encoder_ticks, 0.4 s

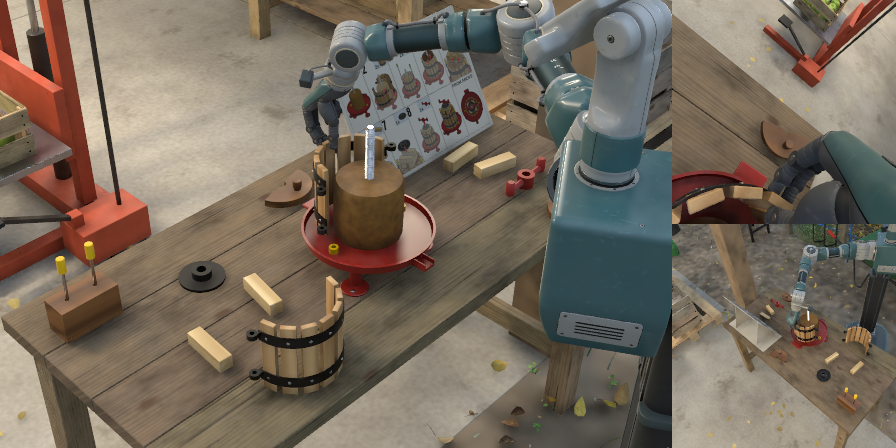R joints 108 69 -122 74 88 -60 37, 555 -500 216, -25 14 -96, 83 -48 -29, 6, tips 16 37 124, 24 58 125, 6 58 125, -10 43 56, -22 42 51. Torso joints 695. Base. Camera 113 1115 1258, 21 -78 -59, -97 -25 0
3273,2832,656,2891,3045,1365,2469,6,16,37,124,24,58,125,6,58,125,-10,43,56,-22,42,51,695,0,0,2048

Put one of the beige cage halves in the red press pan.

3267,2838,654,2900,3039,1368,2475,0,18,57,116,22,48,121,6,50,122,-11,43,56,-21,41,52,695,0,0,2048
